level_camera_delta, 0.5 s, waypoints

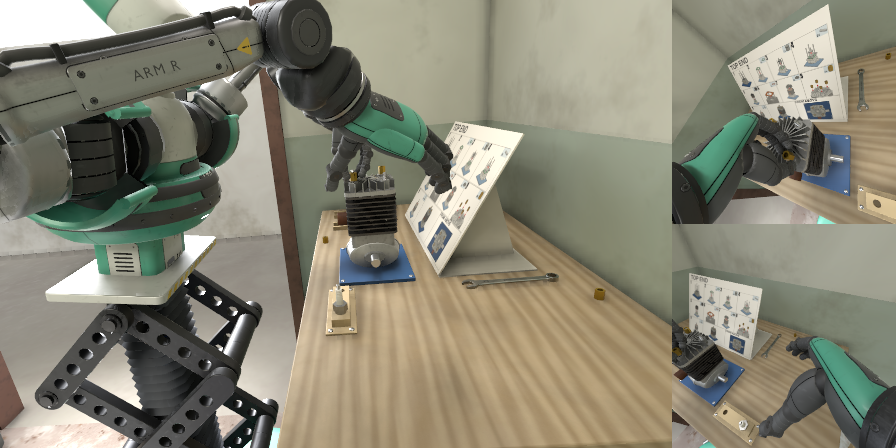R 50 97 473, -8 82 57, 99 0 14, 96, tips 15 -17 120, 21 111 121, 4 111 122, -13 112 119, -28 109 99. L 21 134 746, 0 100 -1, -80 0 -60, 17, tips 15 -31 125, 24 -63 125, 6 -63 126, -10 -40 66, -21 -39 60. Base. Camera 347, -3 30 95, 100 9 0

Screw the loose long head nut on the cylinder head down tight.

R500500500t500500500i500501499m500499501l500500501 L499499500501439500483t500485496i499507498m500507498r500500497l501500497 B500500500
